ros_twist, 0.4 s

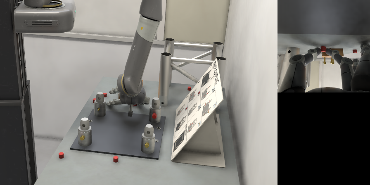R 424 118 26, 17 75 -64, -97 25 4, 13, tips 0 -21 176, 30 117 163, 0 15 177, -30 113 166. Base. Camera 237 -1446 775, 12 91 -41, 99 -11 4

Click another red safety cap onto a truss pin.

twist: {linear: {x: 0.002, y: -0.001, z: 0.003}, angular: {x: 0.00, y: 0.00, z: 0.00}}
gripper: {position: 0.000}
thumb: {thumb_x: 0.000, thumb_y: -0.001, thumb_z: 0.001}
index: {index_x: 0.000, index_y: -0.021, index_z: 0.013}
middle: {middle_x: 0.000, middle_y: 0.002, middle_z: 0.002}
ring: {ring_x: 0.000, ring_y: -0.025, ring_z: 0.014}
cmd_vel: {linear: {x: 0.000, y: 0.000}, angular: {z: 0.000}}
